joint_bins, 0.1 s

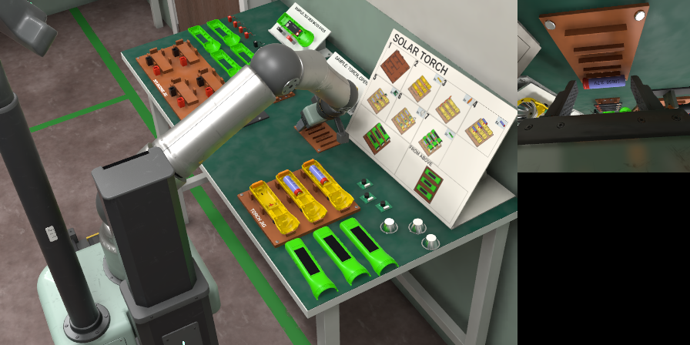R joints 92 58 26 86 31 36 -105, 335 -569 30, 64 1 -77, -1 100 0, 76. Torso joints 493. Camera -1019 140 1206, 70 -28 -66, -44 -90 -9

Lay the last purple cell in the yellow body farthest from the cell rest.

128 130 128 127 128 127 127 176 128
